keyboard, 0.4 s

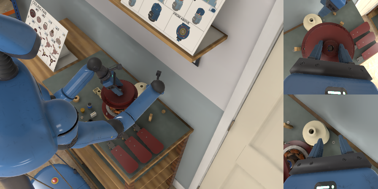R 150 1363 1129, -1 83 56, 100 0 2, 52. L -40 1274 1062, 56 83 2, 4 0 -100, 52. Base. Camera 2284, 5 78 63, 100 -6 0

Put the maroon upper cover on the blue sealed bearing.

L> f24 x10
